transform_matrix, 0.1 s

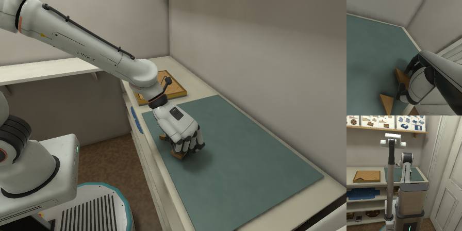R 582 -139 868, 1 0 -100, 56 -83 1, 21, tips 24 36 155, 24 95 156, 9 61 98, -14 57 88, -30 57 79. Base. Camera 398 -493 1326, 31 73 -61, 92 -39 0
matrix: 0.832 0.555 0.007 0.582 0.555 -0.832 -0.003 -0.139 0.004 0.006 -1.000 0.868; gripper: 0.021; thumb: 0.024 0.036 0.155; index: 0.024 0.095 0.156; middle: 0.009 0.061 0.098; ring: -0.014 0.057 0.088; little: -0.030 0.057 0.079
base: 0.000 0.000 0.000

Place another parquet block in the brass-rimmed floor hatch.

matrix: 0.832 0.555 0.006 0.582 0.555 -0.832 -0.003 -0.139 0.003 0.006 -1.000 0.882; gripper: 0.006; thumb: 0.025 0.051 0.150; index: 0.026 0.081 0.151; middle: 0.009 0.061 0.094; ring: -0.014 0.058 0.084; little: -0.030 0.058 0.076
